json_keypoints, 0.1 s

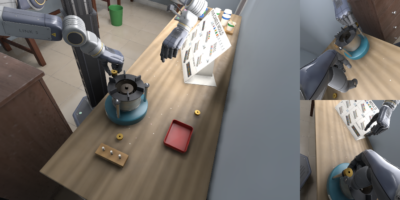R 343 -16 172, 0 0 -100, 11 99 0, 10, tips 16 30 124, 16 66 125, 7 45 63, -10 43 56, -22 42 51. L 385 234 193, 0 0 -100, -26 97 0, 21, tips 15 -22 124, 15 -72 125, 6 -44 74, -10 -40 66, -21 -39 59. Base. Camera 847 -221 649, -48 41 -77, 55 83 10
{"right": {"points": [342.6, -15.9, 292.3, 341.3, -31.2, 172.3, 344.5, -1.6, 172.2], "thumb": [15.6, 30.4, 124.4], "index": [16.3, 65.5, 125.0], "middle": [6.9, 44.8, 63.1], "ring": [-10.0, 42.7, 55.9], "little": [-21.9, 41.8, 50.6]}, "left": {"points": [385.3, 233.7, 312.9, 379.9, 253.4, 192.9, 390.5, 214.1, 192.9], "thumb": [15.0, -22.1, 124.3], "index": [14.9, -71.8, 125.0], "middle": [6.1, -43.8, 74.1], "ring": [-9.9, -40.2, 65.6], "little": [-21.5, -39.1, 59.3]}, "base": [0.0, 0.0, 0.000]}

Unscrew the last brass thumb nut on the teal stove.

{"right": {"points": [342.2, -15.5, 291.8, 344.8, -25.6, 171.9, 340.3, -6.1, 171.8], "thumb": [17.1, 51.9, 117.2], "index": [18.0, 46.2, 118.3], "middle": [6.9, 44.9, 63.1], "ring": [-10.1, 43.2, 55.7], "little": [-21.6, 41.9, 50.4]}, "left": {"points": [385.4, 233.6, 312.7, 380.0, 253.2, 192.8, 390.5, 214.2, 192.7], "thumb": [15.1, -22.1, 124.4], "index": [14.8, -71.3, 125.0], "middle": [6.0, -44.0, 74.4], "ring": [-9.9, -39.8, 65.5], "little": [-20.8, -39.3, 58.9]}, "base": [-0.2, 0.0, 0.000]}
